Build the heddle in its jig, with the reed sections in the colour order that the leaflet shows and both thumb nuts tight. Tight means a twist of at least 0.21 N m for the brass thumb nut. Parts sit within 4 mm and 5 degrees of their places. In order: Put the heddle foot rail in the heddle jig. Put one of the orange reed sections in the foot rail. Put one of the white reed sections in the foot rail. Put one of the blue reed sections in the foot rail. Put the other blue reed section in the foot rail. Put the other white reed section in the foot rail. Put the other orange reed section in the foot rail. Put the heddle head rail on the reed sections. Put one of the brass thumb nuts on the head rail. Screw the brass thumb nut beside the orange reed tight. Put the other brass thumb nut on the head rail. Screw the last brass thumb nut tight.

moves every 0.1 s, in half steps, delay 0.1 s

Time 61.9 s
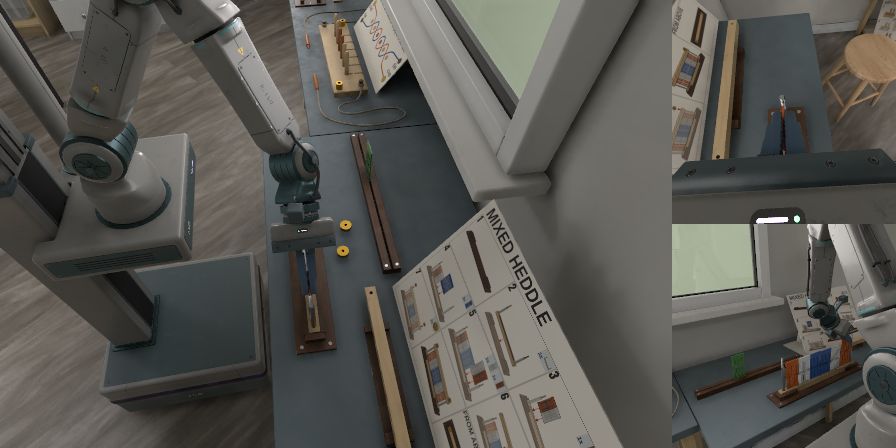C552 R485665338510570429401501486003e434552402

hold
R500498504499500498500
R499498509
R499504507
R502512504497500499500
R501516502
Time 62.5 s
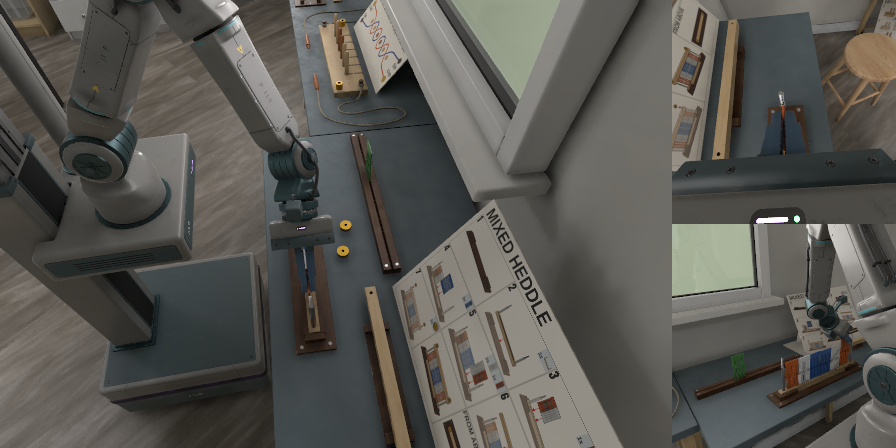C552 R485664339511570429401501486003e433552402

R501514502
R498512501497500499500
R501510502496500500500
hold
hold
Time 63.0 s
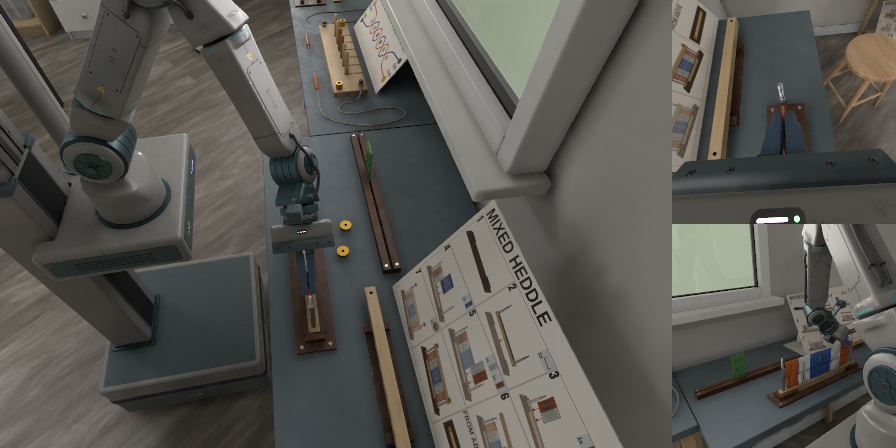C552 R485668340511568428401502486003e437554404

hold
R500500500500500500519
hold
hold
hold
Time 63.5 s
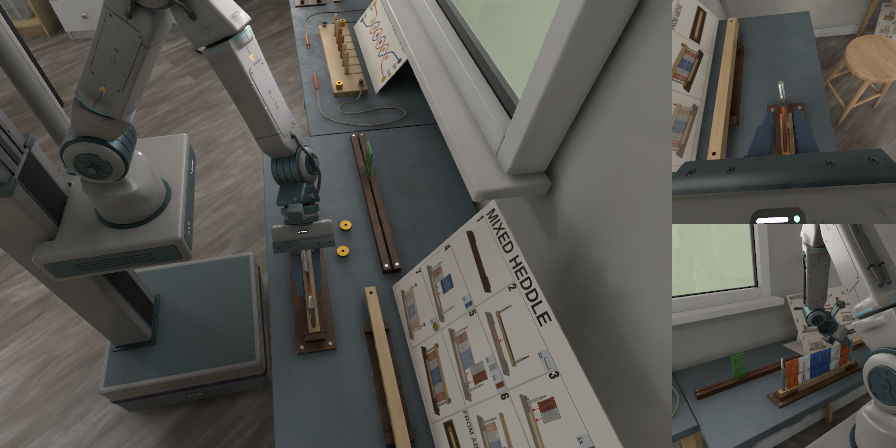C552 R485668340511567427401501486022e437555404

R499486498
R499462498
R502440480497500499506
R509432449
R521438415496500500507
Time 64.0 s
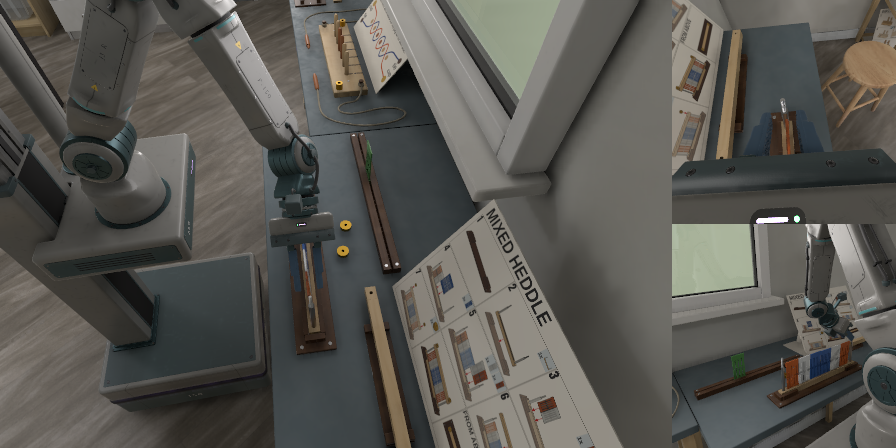C552 R485660337511567426401501486028e432551403

R533452397496500500500
R550484403493500499500
R571522416
R588554435496500500500
R592570446496500500500
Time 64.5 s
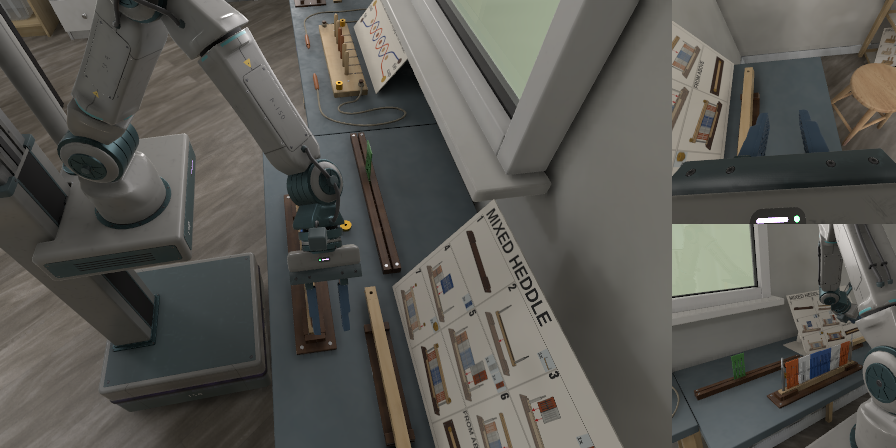C552 R498655314511564424401501486035e437555395

R592576455495498498500
R589574458
R575564466497498499500
R554546473497500499500
R533528486
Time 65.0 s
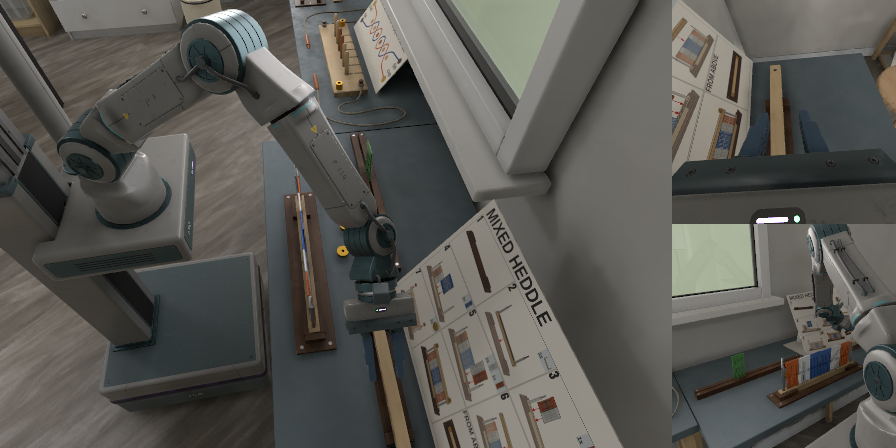C552 R518671303511561422401501486035e458577387

R516512496
hold
hold
hold
R502518495497498499500
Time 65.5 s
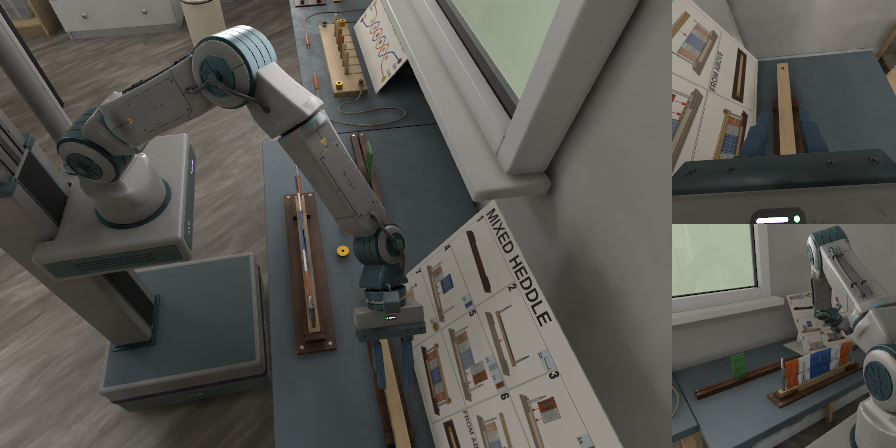C552 R522675301512561421401501486035e461582385

R502536488496498500500
R502552488496500500500
R502552488496500500500
R501548493
R501538497
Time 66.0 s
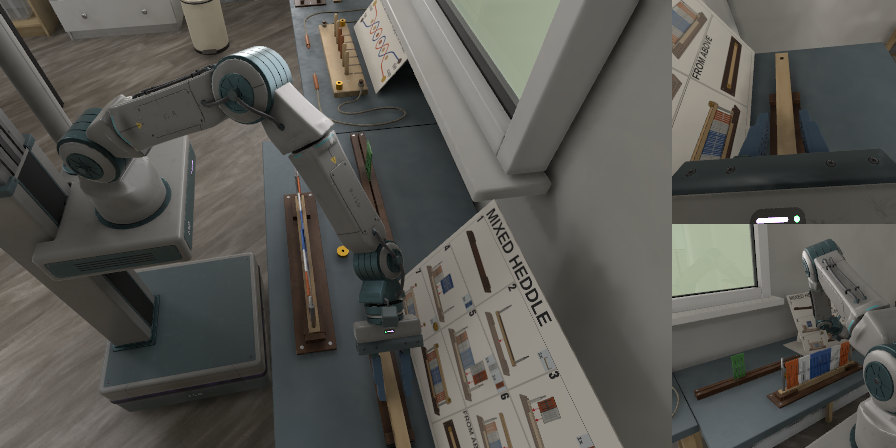C552 R523685298512558420401501486035e466589386

R498524501
R498512501500500500465
R500504500
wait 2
R500496500
R499474503e488476496
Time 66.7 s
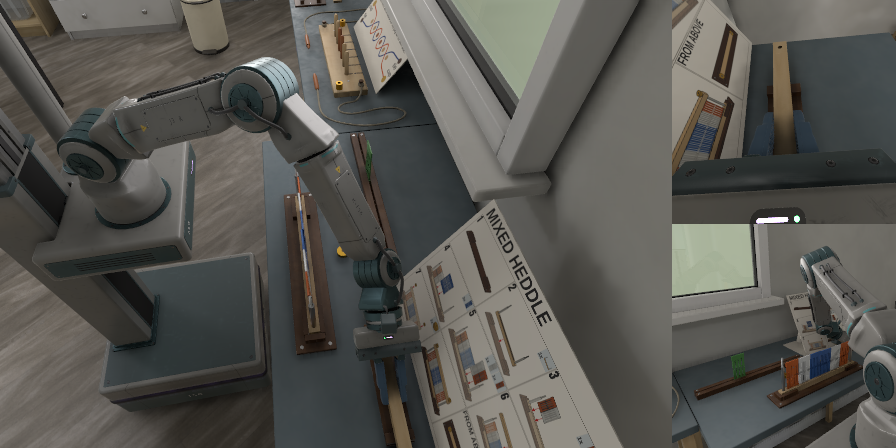C552 R523690298512558419401501486021e468594386

R495448513e477454503
R479434543e470436528
R468436579e466428553
R458442602e459426567
R450448610498502501500e454428567
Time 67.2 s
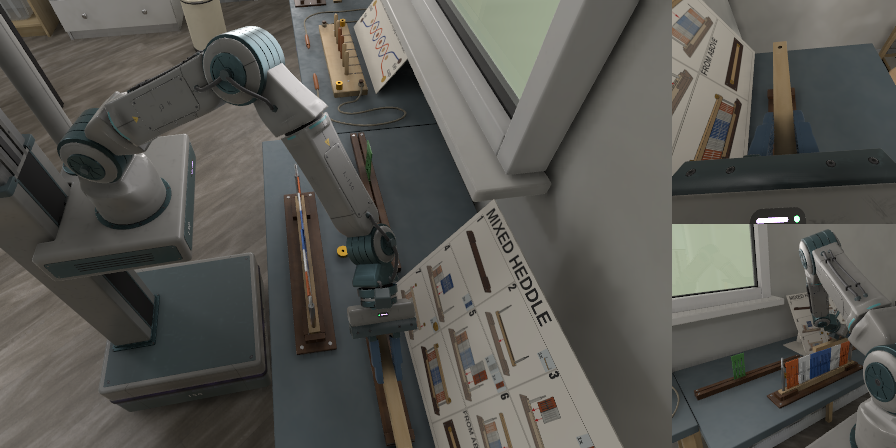C552 R519678307513558420401501485021e462582391

R448452613
R448452615
R448454615
R450454614
R450452614
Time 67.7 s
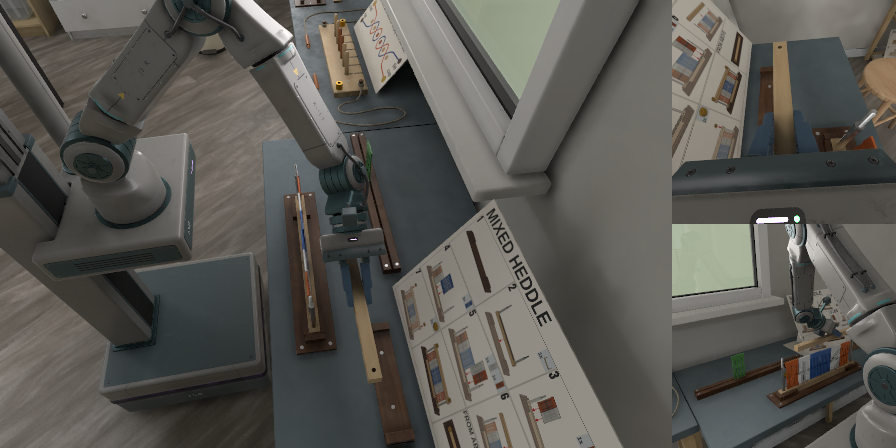C552 R506665336513558419401501485021e449564408

R449454612
R447458602
R448468587
R448484552
R455498521
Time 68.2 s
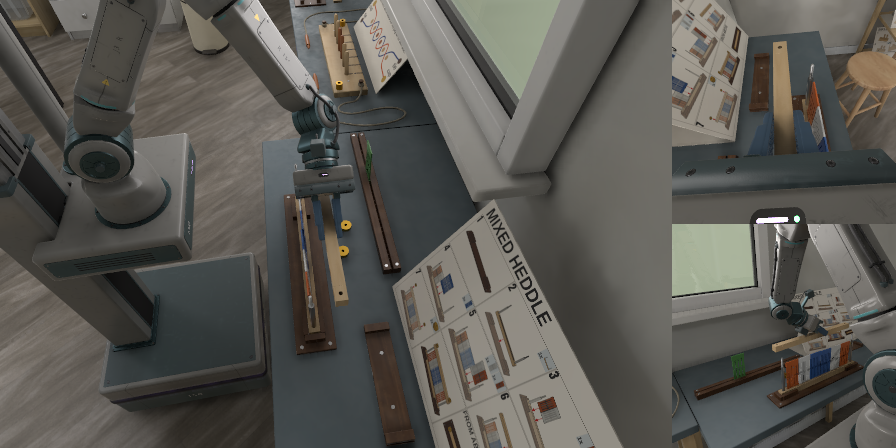C552 R493654364513558419401501485021e432552416

R473504503
R489502500
R497500499
hold
hold
hold
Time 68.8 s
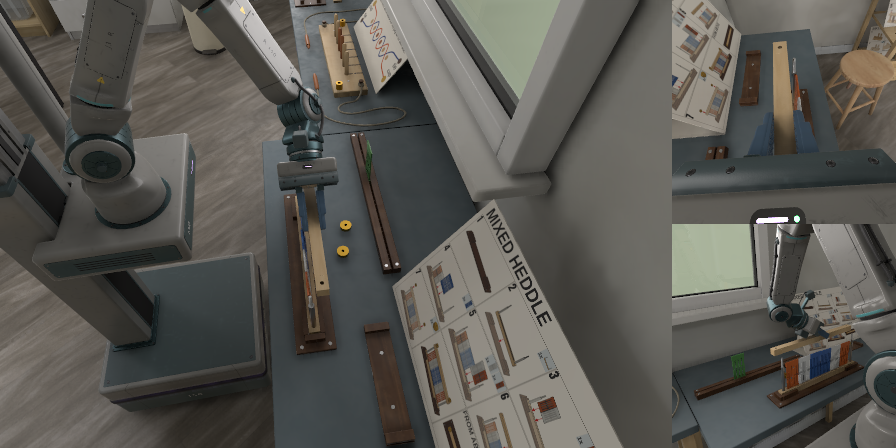C552 R487654366512558419401501486021e428550417

R487502501
R476504499
R471504497501500497500
R476504495
R487506495
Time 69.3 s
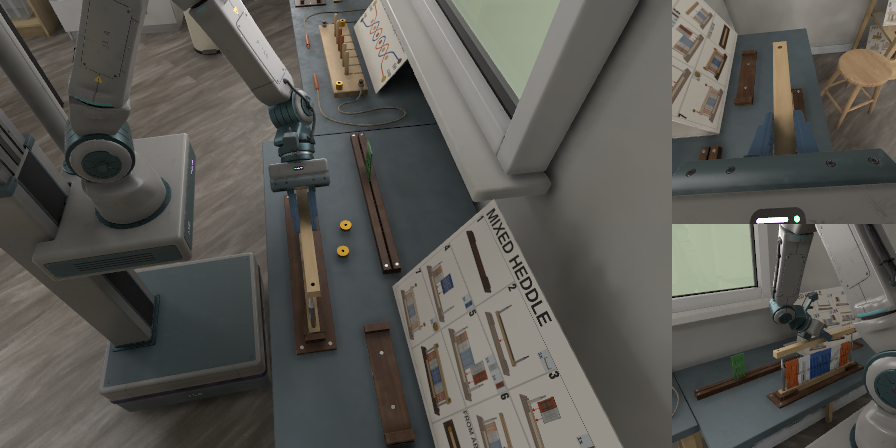C552 R482655366512558419401502486021e426549416

R497506493
R501506491
R501506491
R500510496
R499512498
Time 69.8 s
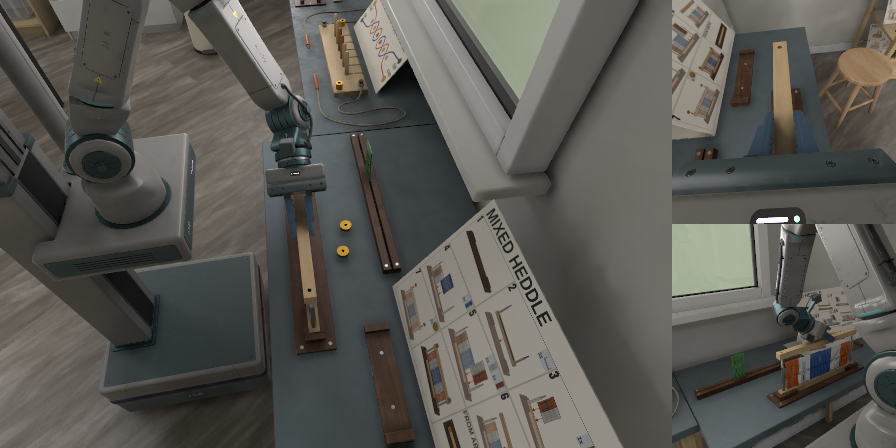C552 R482657364512558420401502486021e427549416

R500514500
hold
hold
R500504500
R503496501
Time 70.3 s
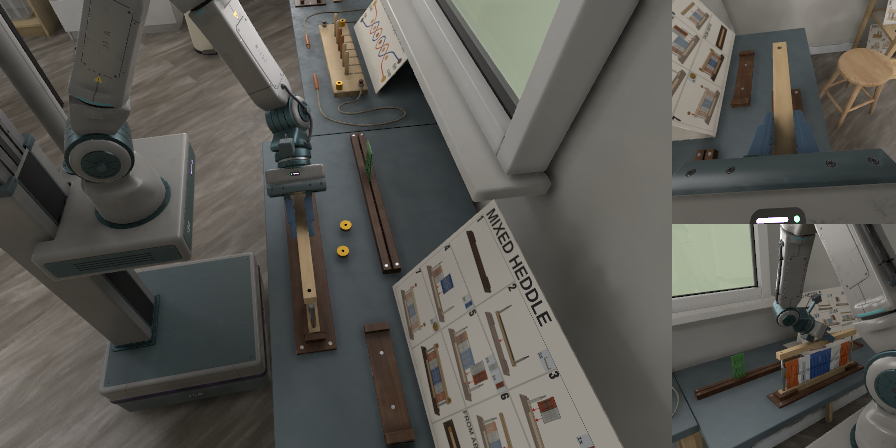C552 R482657364513558419401502486021e427549416

R510490504
R518486508
R524490511498500501500
R527496513
R519498509
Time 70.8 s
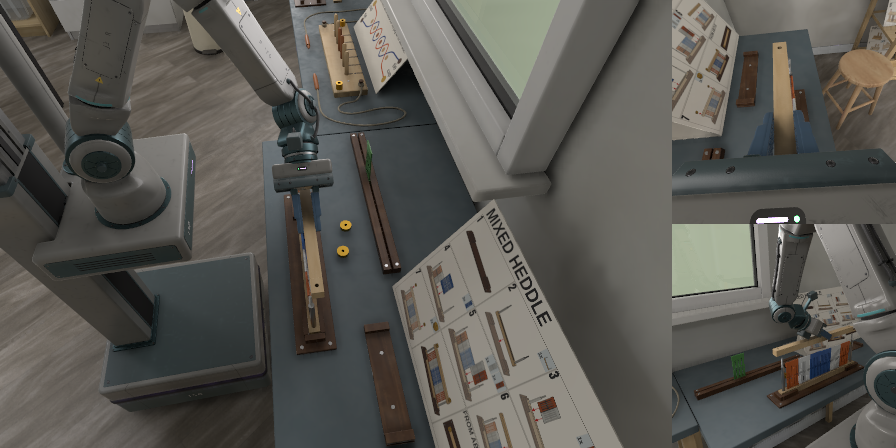C552 R486655366512558419401501486021e427549416

hold
hold
hold
R488502498500502500500
R474502496
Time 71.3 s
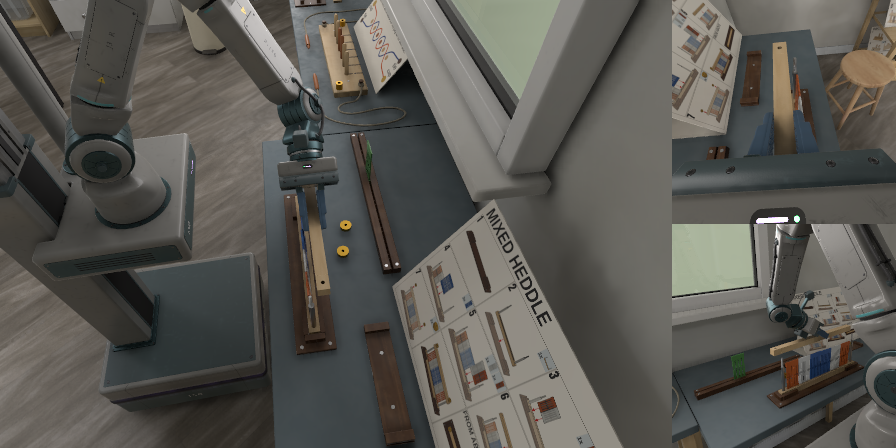C552 R487655367512557419401501486021e428550417

R472504495
R476504495
R487506495
R494506492
R500508489
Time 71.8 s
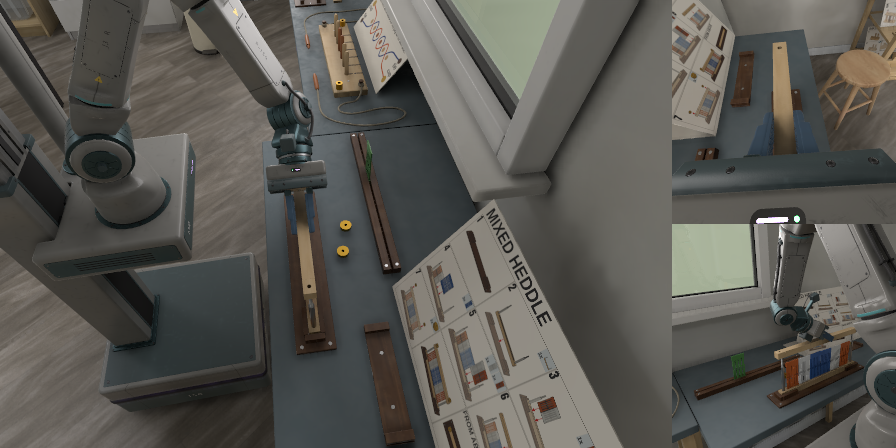C552 R482656365512557419401501487021e426549416

R502508490
R500510496
R500512500
hold
R501502502
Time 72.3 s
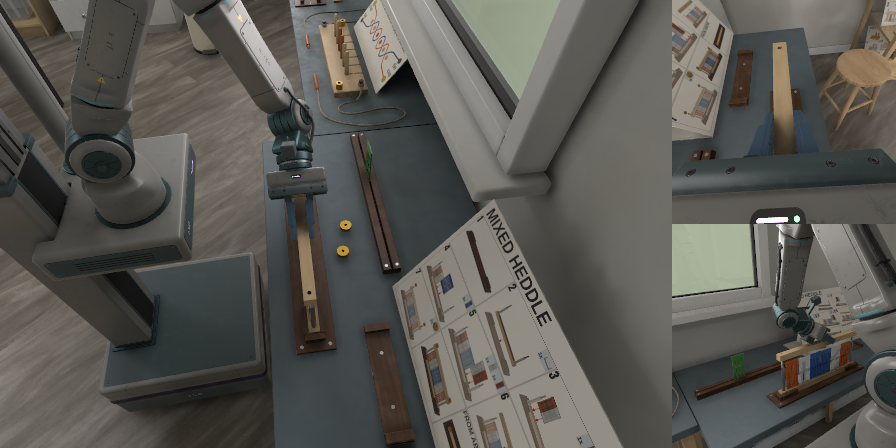C552 R482658364511557419401501487021e429550417

R500500500
hold
R500502500
R500512500
R500524500
R500526500
R500522500
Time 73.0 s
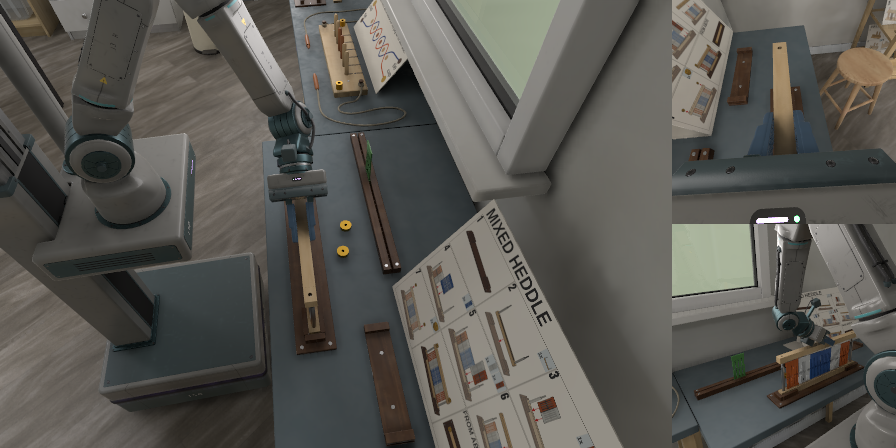C552 R482661364512557419401501487021e431552418

R500516500
R500514500
hold
hold
hold
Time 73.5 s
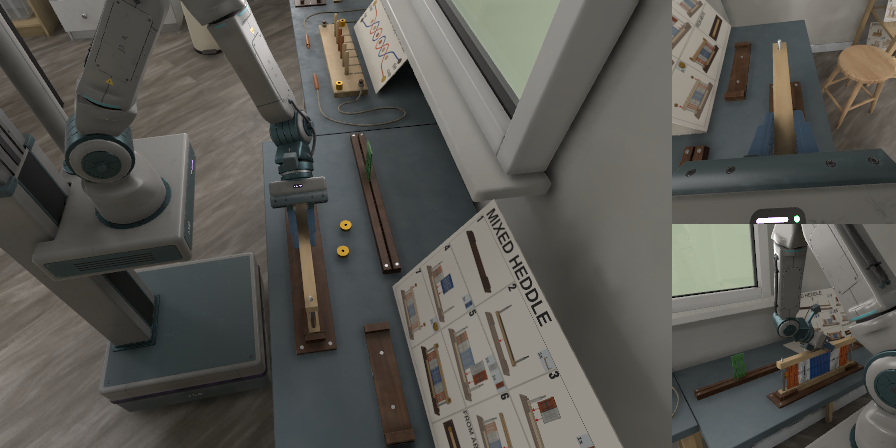C552 R482665364512557419401501487021e434554419

R500504500500500500519
hold
R500502500
hold
R500484500
R501460502
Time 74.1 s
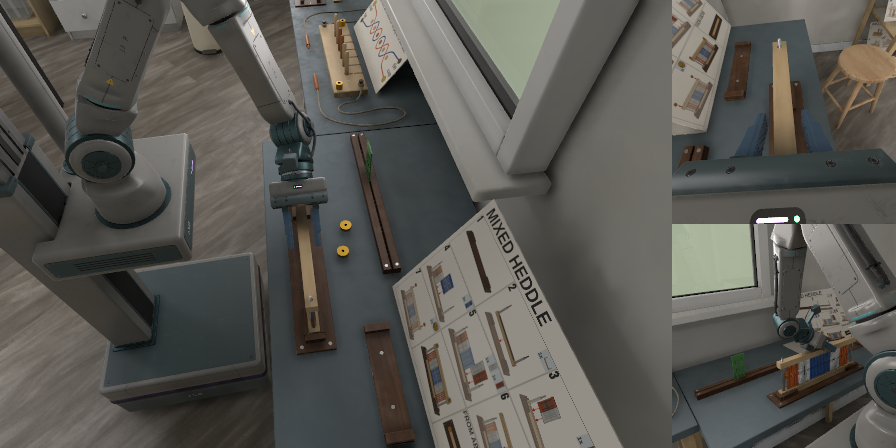C552 R482665364512557419401501487040e434554419

R507446517502500499505
R519448544504500498500
R532464577504500500507
R543480603505500502500
R547510613507500501503
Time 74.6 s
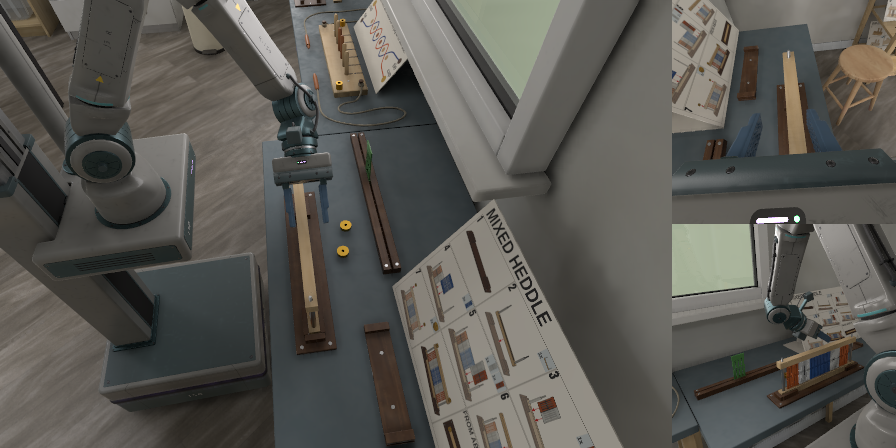C552 R484655370512559420401502487053e426549418

R546544609507500501500
R539574594505500502500
R534594581504500500500
R528604573504500500500
R527604569506500500500
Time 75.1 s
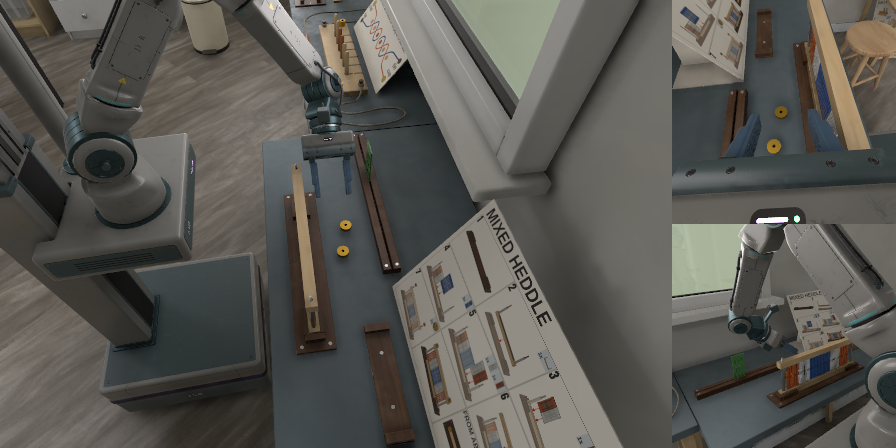C552 R496664397511563423401501487055e438560430

R524588557
R518562542504500500500
R511536526
R504514509
hold
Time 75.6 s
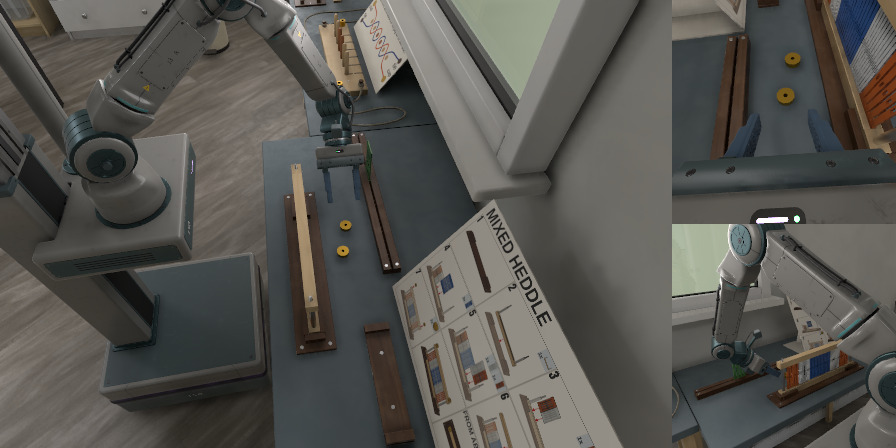C552 R502687412510566426401501487055e449576439

hold
hold
R500500500
R501502497
R500508480
R502514462500498500495
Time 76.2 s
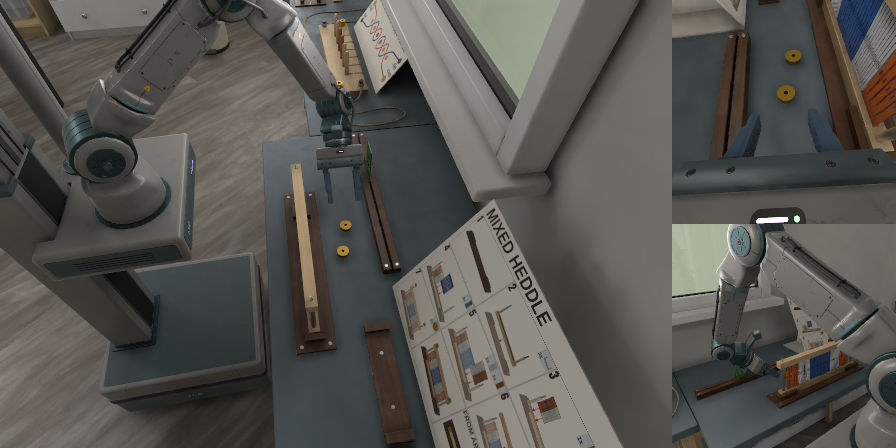C552 R502687412510566426401501487055e449576439

R501522450
R503526449500498500490
R504524453
R504520464
R502514480
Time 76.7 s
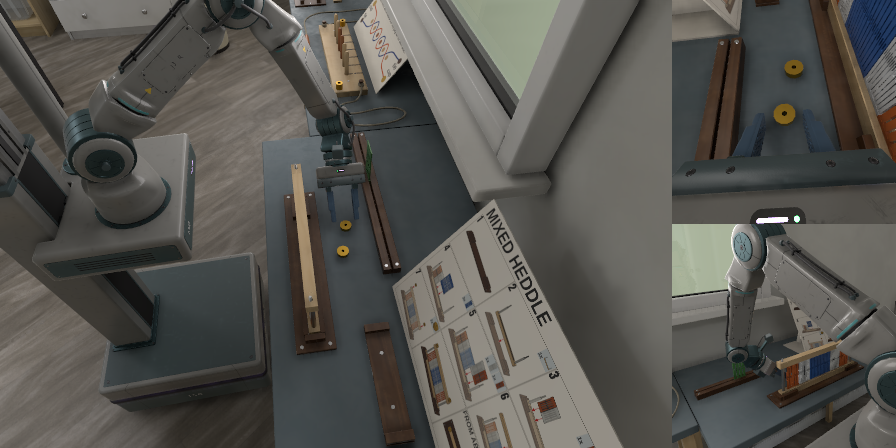C552 R502692402511566426401501486044e453578437

R502506490500500500460
R501502497500500500460
R499500498500500500490
R500500500500500500490
R499498503500500500490
R498484516
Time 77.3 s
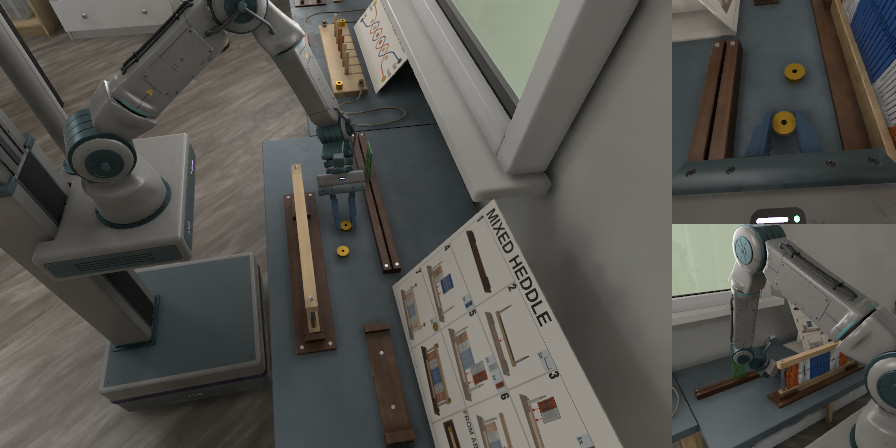C552 R503695398511566426401501486026e454579436

R496468532
R491460545500502500500
R487458542
R486450504500504500500
R483440455500508500500
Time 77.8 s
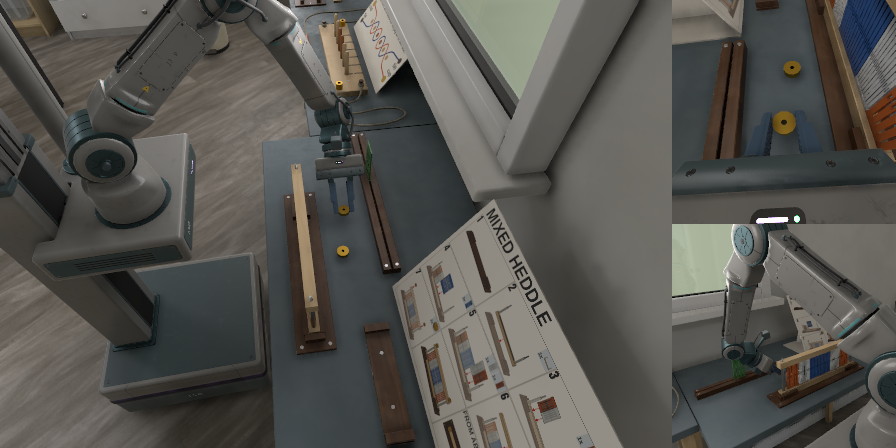C552 R502688405511566426401501486026e449574437

R481430419500510500500
R480424406500510500500
R480424400501512502500
R480428396501512502500
R480436391498512501500
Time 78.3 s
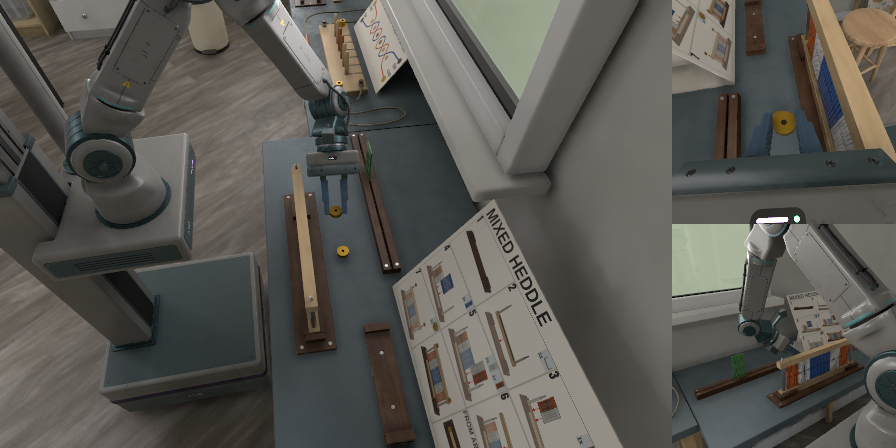C552 R496669387505567426400501495026e441561425

R476446386498512501500
R476460380500514500500
R475470378500514500500
R478476386500512500500
R480482400500510500500
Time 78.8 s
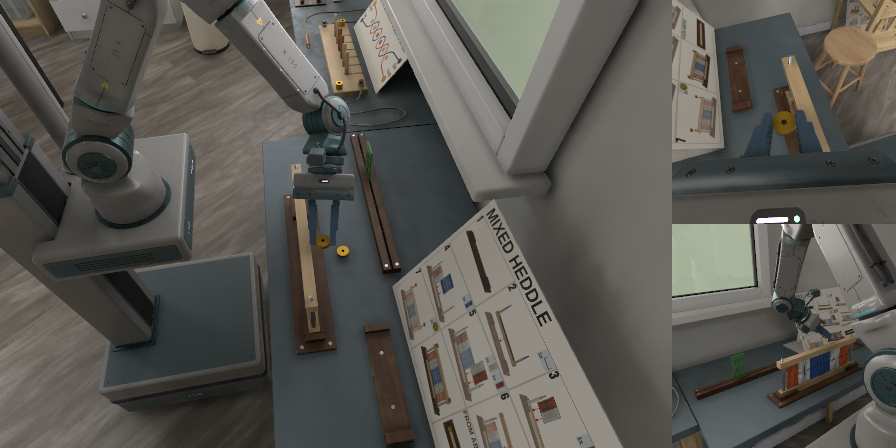C552 R490656357496567426400501506026e434553411

R485494428500508500500
R491506458
R498508484498502501500
hold
R500500500
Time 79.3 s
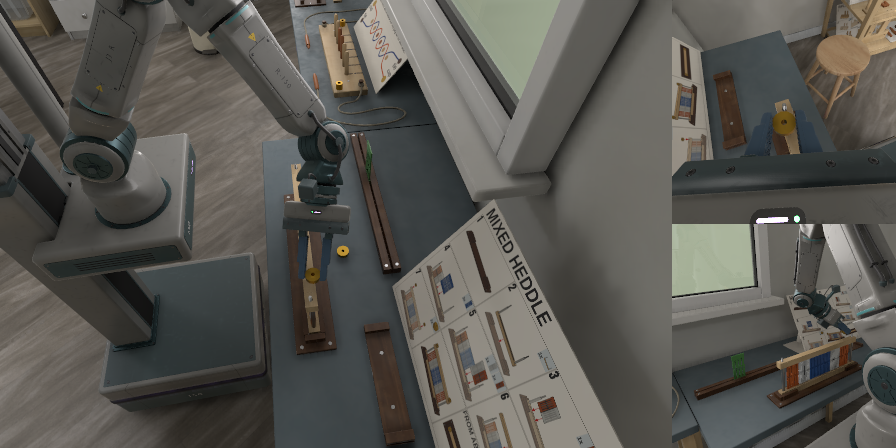C552 R487655340491567426401500512026e435553405

hold
R499500498
R498500486
R497498471
R497498467
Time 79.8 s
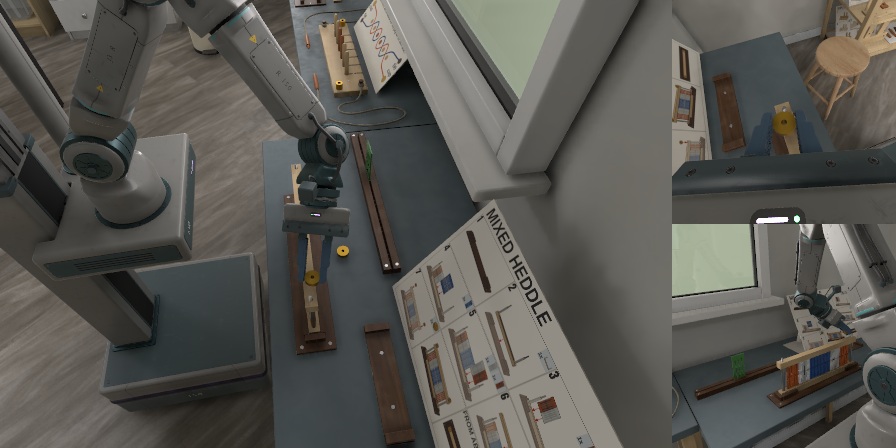C552 R487655338491566426401500512026e436553404

R497500471
R499504481
R500506489
R500508496
R499510498
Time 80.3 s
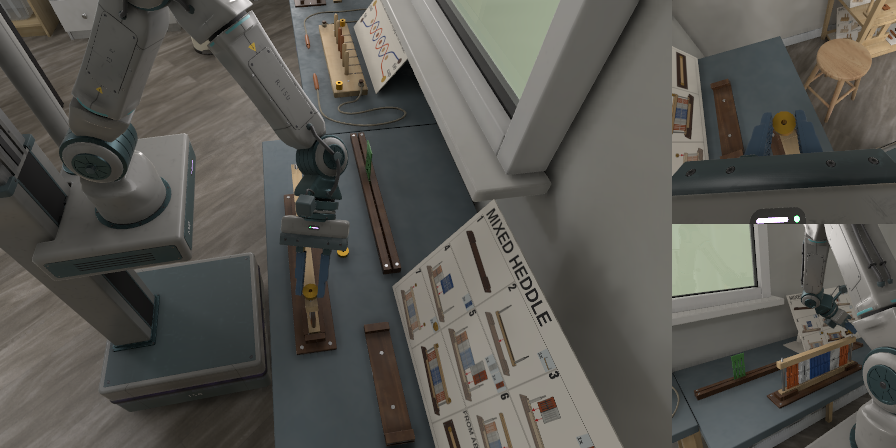C552 R486656333491566426401500512026e436554402

R499510498
R500510500
hold
hold
R500502500
R500494504
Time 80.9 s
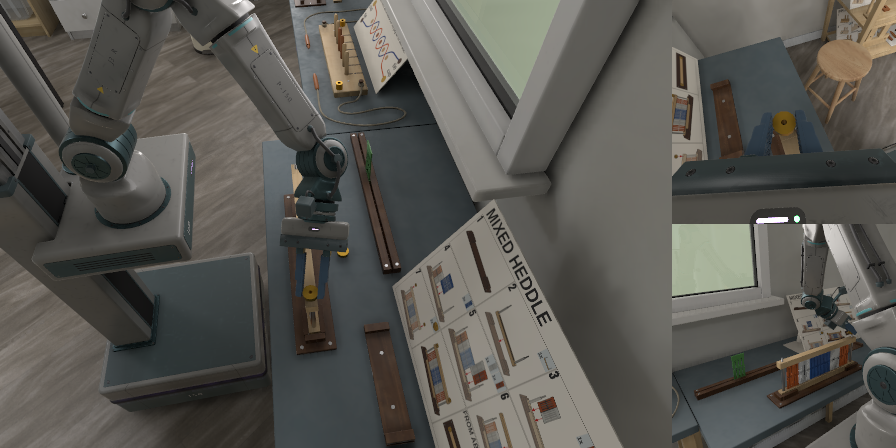C552 R486657332491565425401501512026e438554402

R501490517502500499500
R502490530
R504494535
R503498533
R500500520
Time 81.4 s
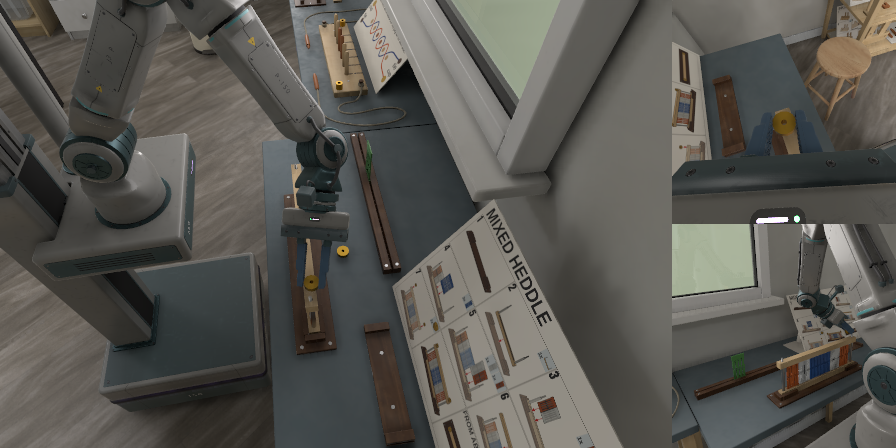C552 R486655337491566426401501512026e435553404

R501500508
R500500500
hold
R499500498
R498500486
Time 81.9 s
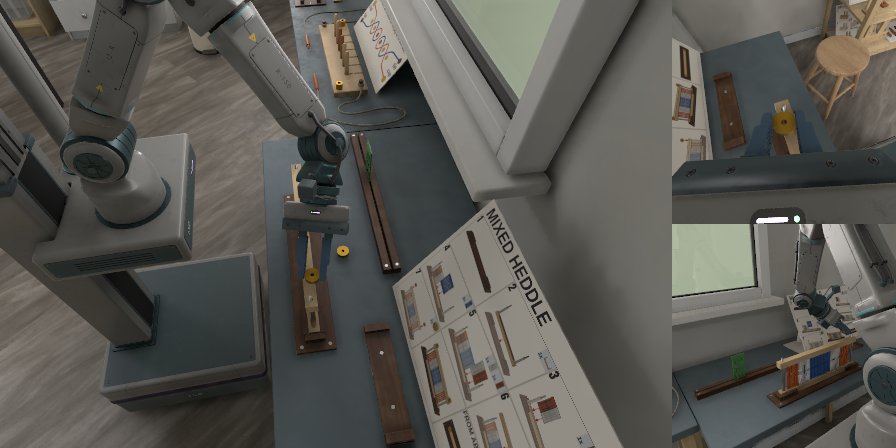C552 R487655340491566426401501512026e435553405

R498500470
R498500464
R498500468
R498502479
R498508490
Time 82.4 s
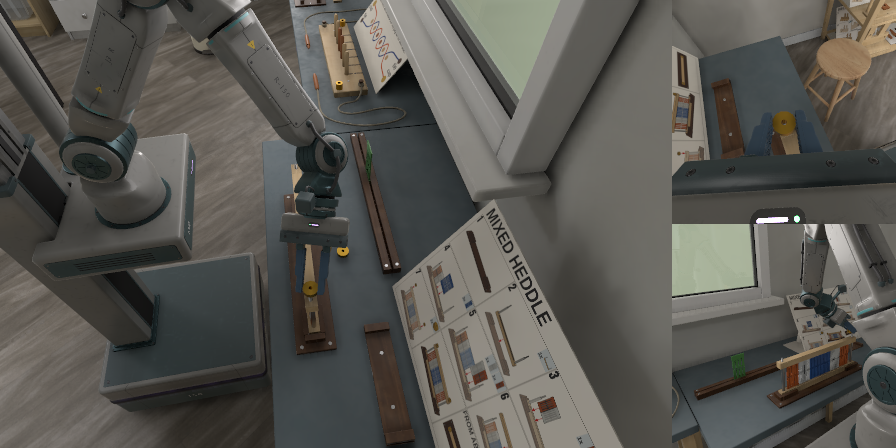C552 R486656333491566426401501513026e436553402

R500510496
R501510497
R499508498
R500508500
hold
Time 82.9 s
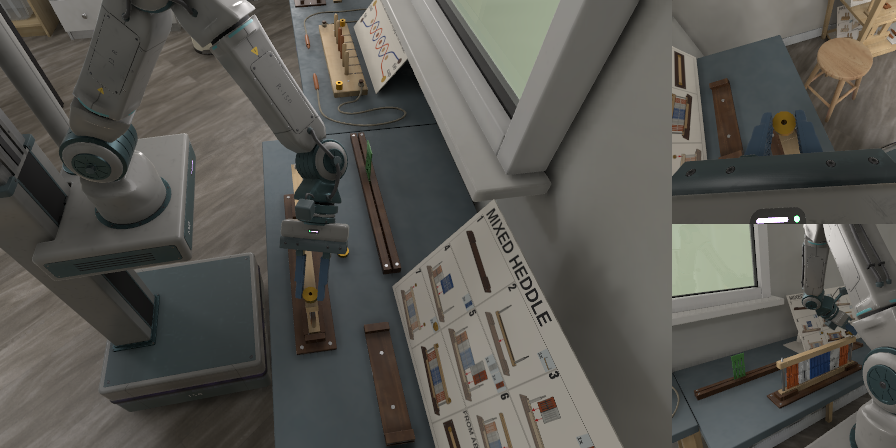C552 R486658332491566426401501512026e438555402

R501502502
hold
hold
R500504500
R500506500500500500516
hold
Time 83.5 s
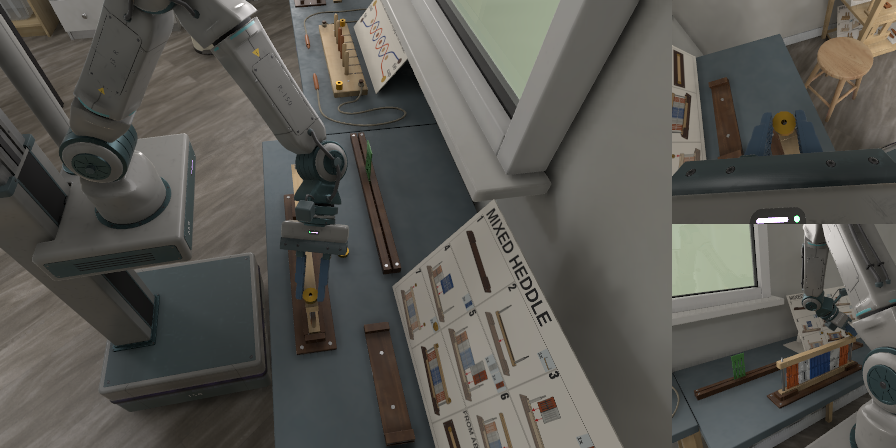C552 R486659332491566426401501512026e438555402

hold
R500500500
R500502500506498500500
R500504500530490498500
R498504501553480497500
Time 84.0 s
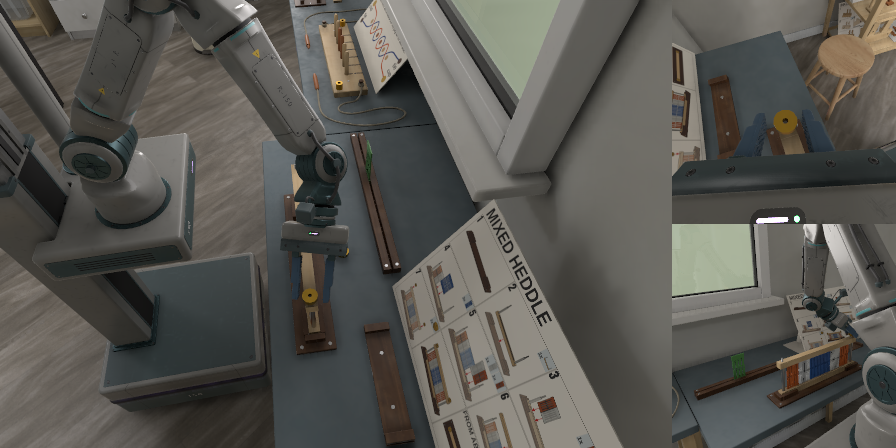C552 R486660333492569428401500511042e438555402

R498504501563468500500
R502504504559458501500
R504502505556452505500
R502502506556448509500
R500504506554446514500
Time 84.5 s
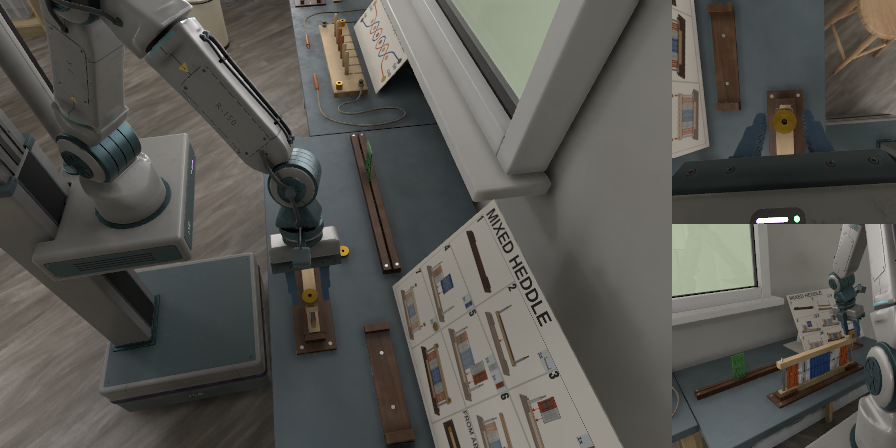C552 R486660333506594466402500482042e423548382

R500504506549446519500
R500502504534460514500
R501500502518480506500
hold
hold
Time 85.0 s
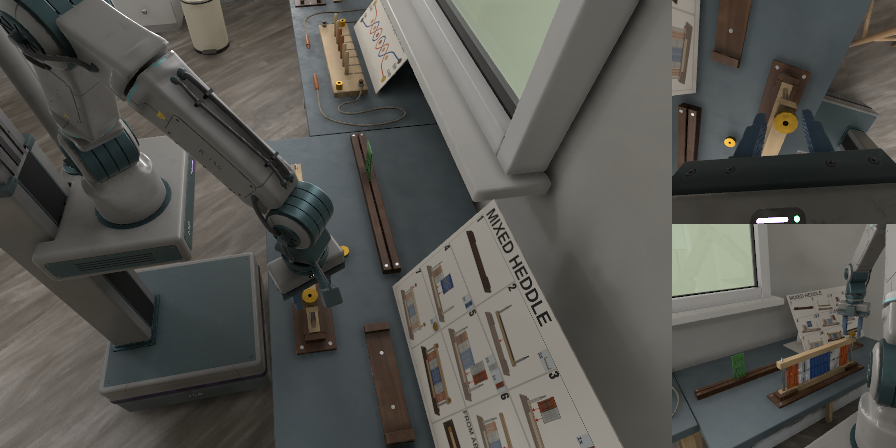C552 R486660334501600501415502447042e421553366

R500502500
hold
R498500501500500500493
R496502500498500501500
R496502500498502501460
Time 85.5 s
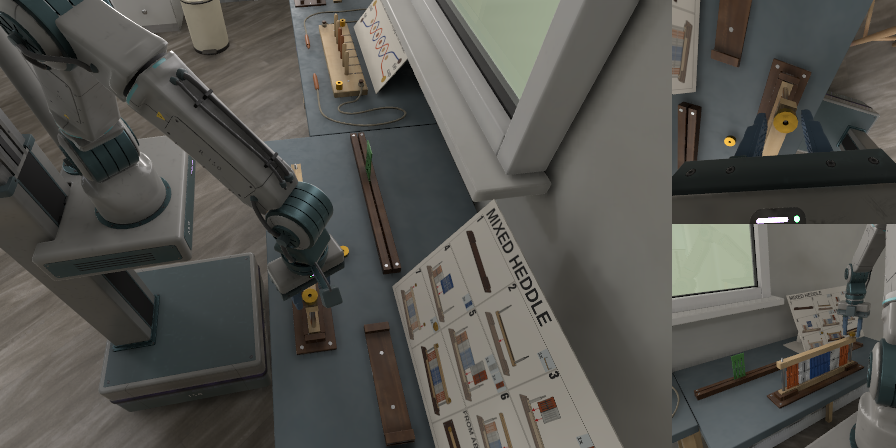C552 R486661334501600501415502447035e421553365

hold
hold
hold
R500500500501510502500
R500500500501552502500
R500500500499596503500
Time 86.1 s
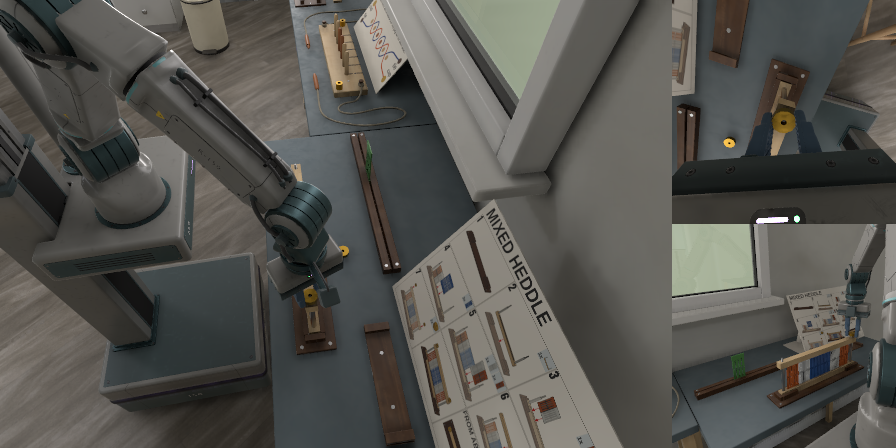C552 R486661334501600501415501448025e421553366

R498500501499618503500
R497500499499620503500
R497500499499620503500
R497500499497620503500
R497500499500622504500
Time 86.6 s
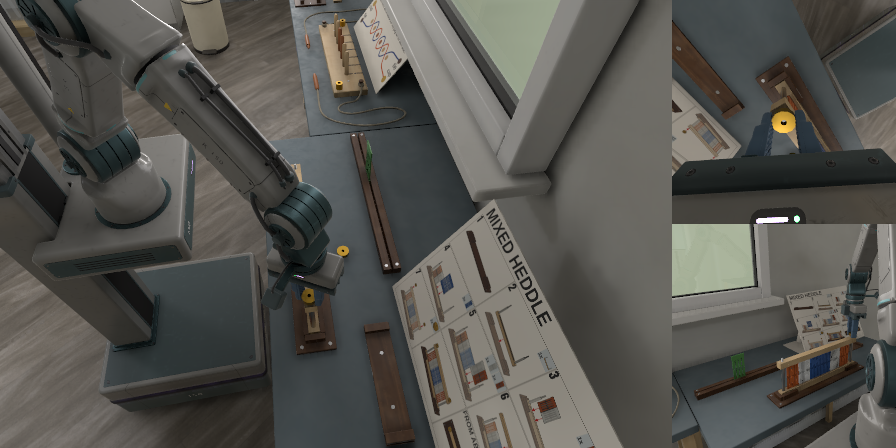C552 R486661334502600501410501544025e424552372

R498500501500622504500
R498500501500620504500
R499500503499620503500
R497500503499620503500
R497500503501622502500
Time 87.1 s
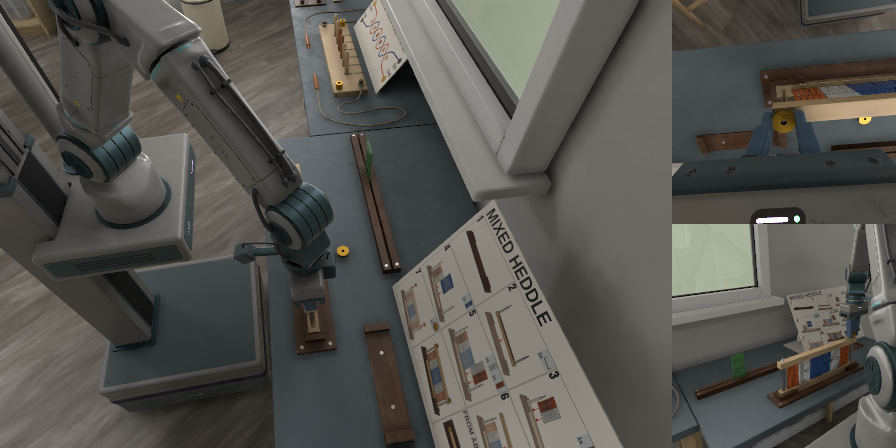C552 R486661333501600500497500600025e429552378

R499500503499622503500
R500500504499620503500
R500500504497620503500
R498500505498620501500
R498500505499620503500
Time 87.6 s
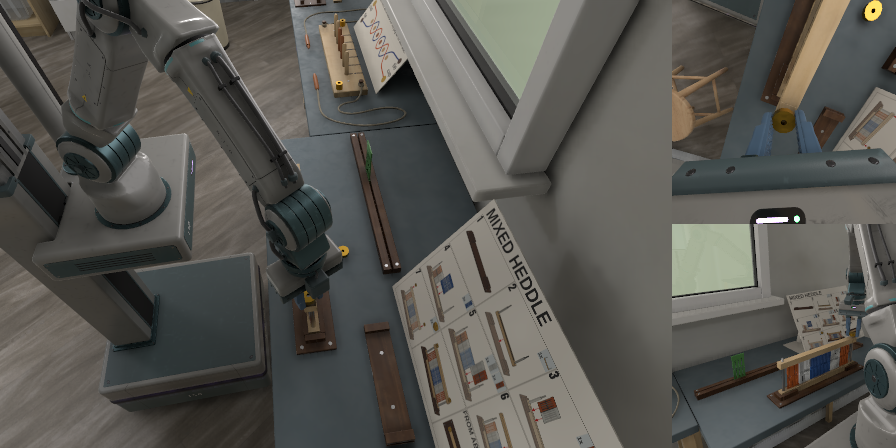C552 R486661333501600501588499548025e434554384

R500502504499620503500
R500502504499622503500
R500500504499622503500
R498500505499620503500
R500500504499620503500
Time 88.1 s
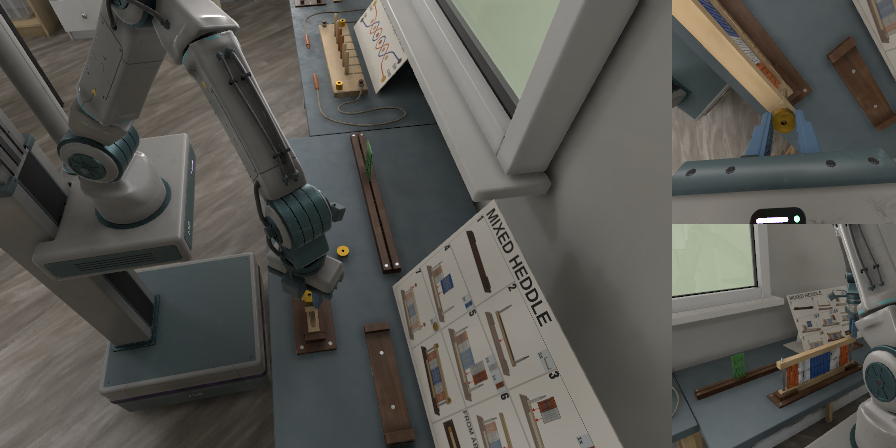C552 R486661333501600501589499454025e439556392

R499500503498620501500
R499500503498620501500
R499500503499620503500
R499500503499622503500
R500498500499622503500
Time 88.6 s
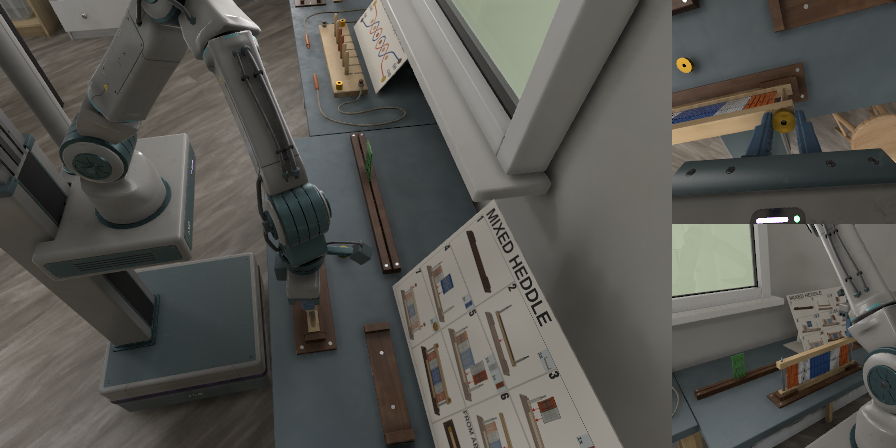C552 R486661334501600501501500400025e446561401

R500498500500610500500
R499498498500568500500
hold
hold
R498498501501500502511
